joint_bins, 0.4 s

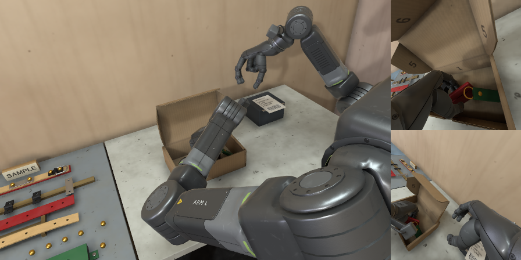R joints 45 27 -13 113 45 -101 30, 501 -184 246, 1 27 -96, 99 13 5, 40, tips 15 19 124, 24 74 126, 6 74 125, -10 40 66, -21 39 60. L joints 56 12 -69 92 22 -94 76, 500 -1 58, -5 -1 -100, -98 -19 6, 30, tips 15 -24 124, 24 -69 125, 6 -70 125, -10 -40 66, -22 -39 59. Torso joints 313. Base. Camera -44 433 658, 66 -48 -58, -63 -77 -10

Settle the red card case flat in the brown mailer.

128 128 128 128 128 128 128 106 128 128 128 128 128 128 128 128 128 128 128 128 128 128 128 128 128 128 128 128 128 128 60 128 125 128 128 131 128 128 131 128 128 128 128 128 128 128 128 128 128 128
